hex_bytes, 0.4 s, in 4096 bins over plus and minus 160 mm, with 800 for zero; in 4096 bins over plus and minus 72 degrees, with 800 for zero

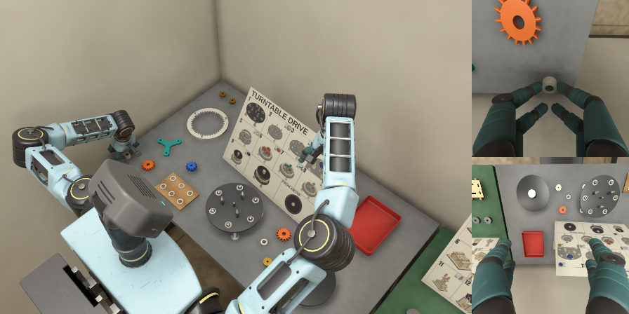R 197 931 680, 0 100 0, -71 0 70, 112, tips 19 -66 131, 19 66 131, -19 66 131, -19 -66 131. L -464 1262 1023, -24 94 24, -70 0 -71, 17, tips 18 15 131, 19 -18 131, -19 -11 129, -19 9 129. Base. Camera 1310, -3 79 61, 100 4 0

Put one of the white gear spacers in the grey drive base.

8008008008008008000008008008008008008008008008008008008008597E37C2800800800FC68008008008008137FE800810801800800800800800800
